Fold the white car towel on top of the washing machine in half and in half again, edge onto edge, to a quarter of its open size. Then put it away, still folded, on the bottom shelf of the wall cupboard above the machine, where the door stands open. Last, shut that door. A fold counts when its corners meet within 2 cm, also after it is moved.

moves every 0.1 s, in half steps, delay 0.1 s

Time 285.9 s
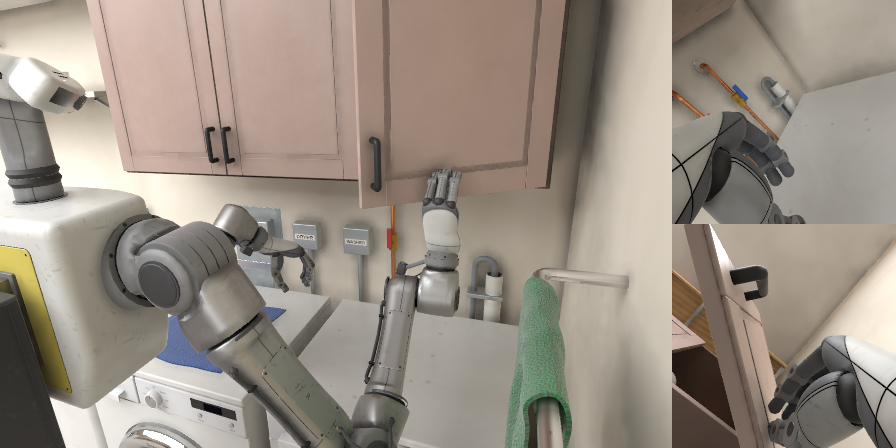C519 R552550458536441573474419447006t517540635i525562635m506562636r489563632e501635367 L467623496512599506409514462039t514477634i525422635m507422635r489421632e355588517

R465492552479492508500e494508521
R469494549479492508500e494506523
R469494553479490508500e493506531
R470492559478490506500e492508543
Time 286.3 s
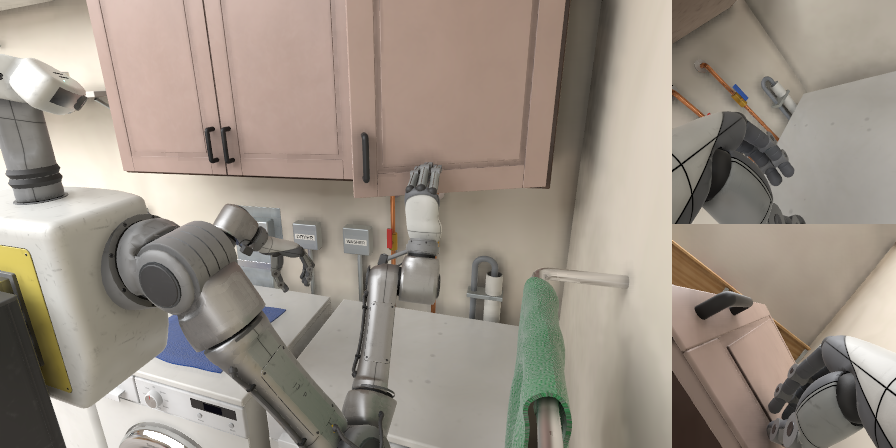C519 R545549470535455582482411459006t517540635i525562635m506562636r489563632e498637371 L467623496513599506409514462039t514477634i525422635m507422635r489421632e355588517

R468492563478492506500e489510553
R470492563478492506500e482512562
R470492561479490508500e475512573
R470490559479492508500
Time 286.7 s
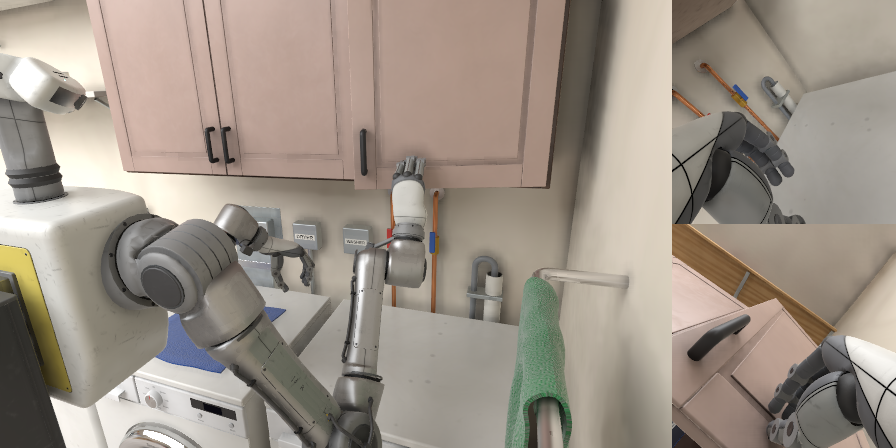C519 R539549483531470590488405472006t517540635i525562635m506562636r489563632e495640381 L467623496512599506409514462039t514477634i525422635m507422635r489421632e355588517

R470490559479492508500
R472492559481492508500e468502585
R475492553483492508500e473498577
R478494540486494505500e478496562
